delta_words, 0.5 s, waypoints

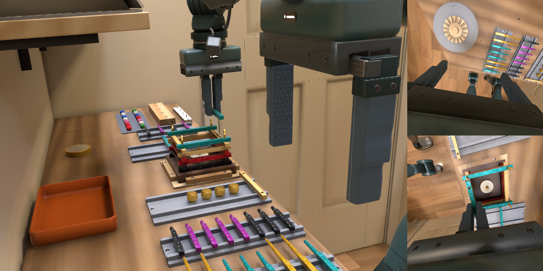R 7 205 777, 0 100 0, -96 0 -29, 7. L 83 120 297, 0 100 0, -28 0 96, 110. Base. Camera 322, -2 32 95, 100 6 0

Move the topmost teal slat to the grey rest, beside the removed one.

R left 70 up 2 away 98 tipaway 0 close 7 L right 0
